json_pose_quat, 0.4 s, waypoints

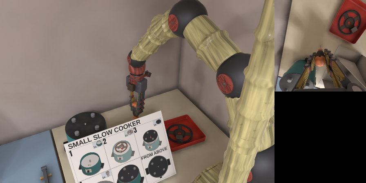R 670 24 168, -2 7 -100, -94 -35 -1, 31. Base. Camera -181 456 976, 71 -37 -59, -48 -87 -4
{"arm": {"position": [0.670, 0.024, 0.168], "rotation": [0.024, -0.822, 0.569, 0.028], "gripper": 0.031}, "base": [0.000, 0.000, 0.000]}

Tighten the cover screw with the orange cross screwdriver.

{"arm": {"position": [0.675, 0.049, 0.222], "rotation": [0.017, -0.867, 0.497, 0.027], "gripper": 0.021}}
